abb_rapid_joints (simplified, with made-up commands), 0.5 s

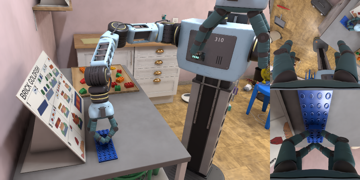R joints 94 30 -111 66 -70 59 65, 615 -151 44, 15 26 -95, -83 56 3, 25, tips 19 -20 130, 19 21 131, -19 5 126, -19 -5 126. L joints 127 6 -112 27 -57 115 -69, 559 165 406, 0 0 -100, 0 -100 0, 112, tips 19 66 131, 19 -66 131, -19 -66 131, -19 66 131. Torso joints 680. Base. Camera 997 248 511, -72 -52 -45, -60 80 4
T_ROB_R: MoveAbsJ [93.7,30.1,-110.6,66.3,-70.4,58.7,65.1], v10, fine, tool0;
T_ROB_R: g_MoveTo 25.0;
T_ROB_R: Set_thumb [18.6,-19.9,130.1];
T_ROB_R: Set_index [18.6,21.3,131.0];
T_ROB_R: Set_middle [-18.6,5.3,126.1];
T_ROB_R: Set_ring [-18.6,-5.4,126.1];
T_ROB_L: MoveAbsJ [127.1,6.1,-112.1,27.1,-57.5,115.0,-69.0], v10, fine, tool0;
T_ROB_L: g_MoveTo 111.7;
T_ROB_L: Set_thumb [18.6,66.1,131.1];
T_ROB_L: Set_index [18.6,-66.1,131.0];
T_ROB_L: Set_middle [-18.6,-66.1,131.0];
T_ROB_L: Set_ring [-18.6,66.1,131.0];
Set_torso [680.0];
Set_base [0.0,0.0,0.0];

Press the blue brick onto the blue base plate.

T_ROB_R: MoveAbsJ [91.9,29.3,-110.8,64.9,-70.7,57.4,64.5], v20, fine, tool0;
T_ROB_R: g_MoveTo 9.9;
T_ROB_R: Set_thumb [18.6,0.2,122.1];
T_ROB_R: Set_index [18.6,-12.6,114.0];
T_ROB_R: Set_middle [-18.6,-9.6,117.8];
T_ROB_R: Set_ring [-18.6,9.6,117.8];
T_ROB_L: MoveAbsJ [126.9,5.6,-112.2,26.2,-57.6,115.2,-69.4], v10, fine, tool0;
Set_base [0.1,0.0,0.0];
